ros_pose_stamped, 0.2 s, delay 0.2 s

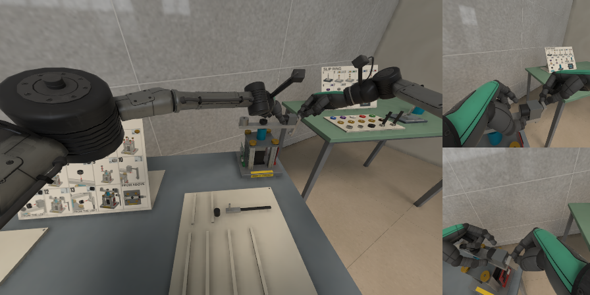R 742 -221 989, -13 70 -71, 98 19 1, 0, tips 8 48 122, 18 50 124, 6 45 63, -10 43 56, -22 42 51. L 726 -145 991, 30 -60 -74, -95 -17 -24, 22, tips 15 -21 125, 15 -72 126, 6 -44 74, -10 -40 66, -21 -39 60. Base. Head 6 21. Camera 202 10 1211, 82 10 -57, 10 -99 -3
right_pose: {position: {x: 0.7423, y: -0.2206, z: 0.9890}, orientation: {x: -0.587, y: -0.714, z: -0.248, w: 0.291}}
right_gripper: {position: 0.0000}
right_thumb: {thumb_x: 0.0080, thumb_y: 0.0482, thumb_z: 0.1221}
right_index: {index_x: 0.0175, index_y: 0.0502, index_z: 0.1244}
right_middle: {middle_x: 0.0063, middle_y: 0.0451, middle_z: 0.0631}
right_ring: {ring_x: -0.0101, ring_y: 0.0430, ring_z: 0.0561}
right_little: {little_x: -0.0219, little_y: 0.0422, little_z: 0.0509}
left_pose: {position: {x: 0.7257, y: -0.1453, z: 0.9913}, orientation: {x: 0.688, y: -0.630, z: 0.335, w: 0.130}}
left_gripper: {position: 0.0223}
left_thumb: {thumb_x: 0.0152, thumb_y: -0.0208, thumb_z: 0.1245}
left_index: {index_x: 0.0150, index_y: -0.0723, index_z: 0.1257}
left_middle: {middle_x: 0.0061, middle_y: -0.0437, middle_z: 0.0743}
left_ring: {ring_x: -0.0097, ring_y: -0.0399, ring_z: 0.0657}
left_little: {little_x: -0.0214, little_y: -0.0388, little_z: 0.0598}
base: {forward: 0.0000, left: 0.0000, turn_left: 0.000}
head: {pan: 0.107, tilt: 0.362}

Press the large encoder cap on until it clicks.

right_pose: {position: {x: 0.7417, y: -0.2218, z: 0.9884}, orientation: {x: -0.587, y: -0.714, z: -0.247, w: 0.291}}
right_gripper: {position: 0.0005}
right_thumb: {thumb_x: 0.0162, thumb_y: 0.0567, thumb_z: 0.1195}
right_index: {index_x: 0.0185, index_y: 0.0414, index_z: 0.1209}
right_middle: {middle_x: 0.0063, middle_y: 0.0448, middle_z: 0.0625}
right_ring: {ring_x: -0.0102, ring_y: 0.0430, ring_z: 0.0566}
right_little: {little_x: -0.0215, little_y: 0.0423, little_z: 0.0509}
left_pose: {position: {x: 0.7267, y: -0.1510, z: 0.9908}, orientation: {x: 0.688, y: -0.630, z: 0.336, w: 0.129}}
left_gripper: {position: 0.0220}
left_thumb: {thumb_x: 0.0157, thumb_y: -0.0204, thumb_z: 0.1247}
left_index: {index_x: 0.0148, index_y: -0.0725, index_z: 0.1257}
left_middle: {middle_x: 0.0061, middle_y: -0.0436, middle_z: 0.0743}
left_little: {little_x: -0.0212, little_y: -0.0388, little_z: 0.0599}
base: {forward: 0.0000, left: -0.0001, turn_left: 0.000}
